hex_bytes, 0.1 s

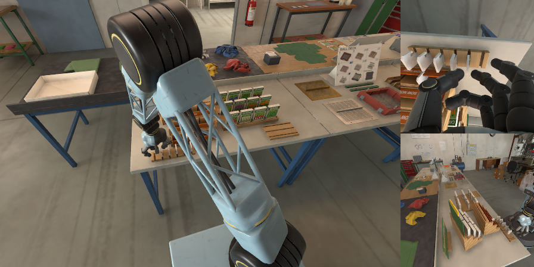R -217 757 613, 0 97 25, -97 6 -22, 14, tips 0 -19 175, 30 60 178, 0 19 178, -30 -26 124. Base. Camera 858, 0 73 68, 100 0 0

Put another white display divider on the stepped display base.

8137FE84B800800800E8A8008008008008008008008008008008017F1800800800
